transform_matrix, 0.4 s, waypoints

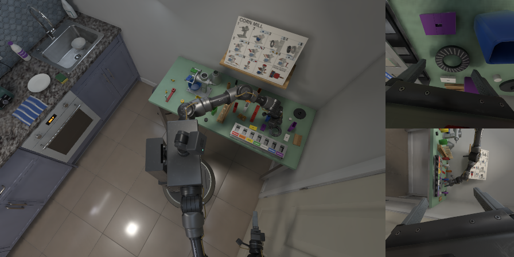R 403 -344 295, 19 95 -24, -14 27 95, 110. L 728 255 50, 24 -29 -93, 74 67 -2, 110. Base. Camera 123 -297 1489, -2 38 -92, 100 -6 -5
right matrix: -0.971 -0.144 0.189 0.403 0.146 0.266 0.953 -0.344 -0.187 0.953 -0.237 0.295; gripper: 0.110
left matrix: -0.628 0.741 0.237 0.728 0.680 0.671 -0.294 0.255 -0.377 -0.024 -0.926 0.050; gripper: 0.110
base: 0.000 0.000 0.000

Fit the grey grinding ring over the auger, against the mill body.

right matrix: -0.971 -0.144 0.189 0.403 0.146 0.265 0.953 -0.344 -0.187 0.953 -0.237 0.295
left matrix: -0.628 0.736 0.253 0.743 0.681 0.677 -0.280 0.247 -0.377 -0.004 -0.926 0.016
